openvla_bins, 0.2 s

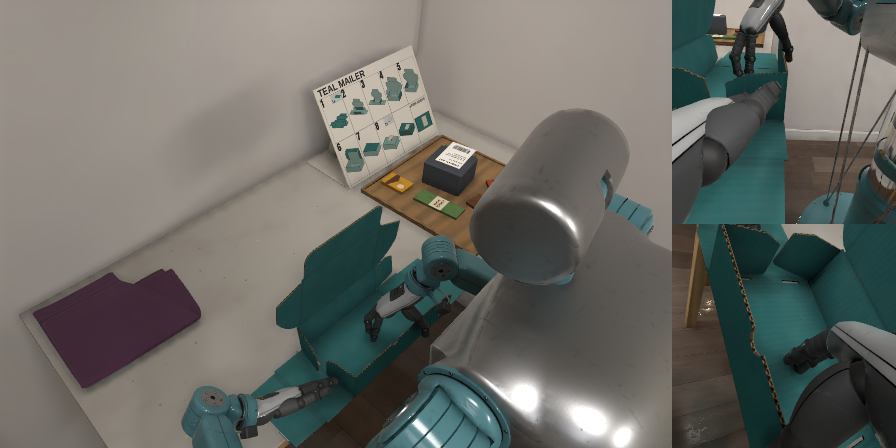R 138 238 1173, 21 78 58, -97 9 22, 96, tips 16 -8 122, 21 106 124, 4 108 125. L -40 395 1030, 65 72 24, -48 63 -61, 30, tips 56 -104 74, 26 -144 97, 5 -154 102. Base. Camera 1818, 0 -74 -67

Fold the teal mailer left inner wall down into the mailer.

128 128 128 128 128 128 255 128 128 128 128 128 128 129 127 129 112 145 122 167 111 144 81 128 128 128 128 128 128 128 128 128 128 128 128
